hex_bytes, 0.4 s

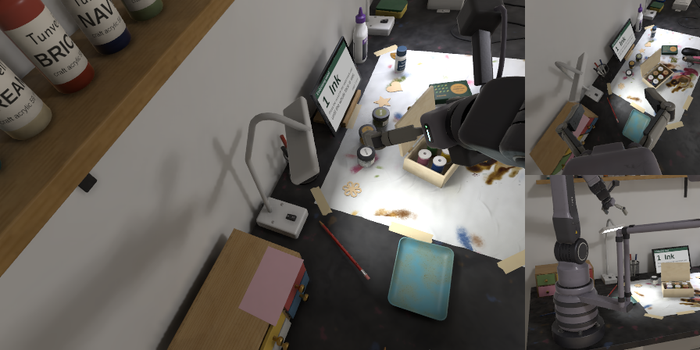R 102 310 275, -21 68 70, 96 0 29, 92. Camera 736, -19 79 58, 97 23 0

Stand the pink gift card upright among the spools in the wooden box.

7747D08F58BB7FF84C45A
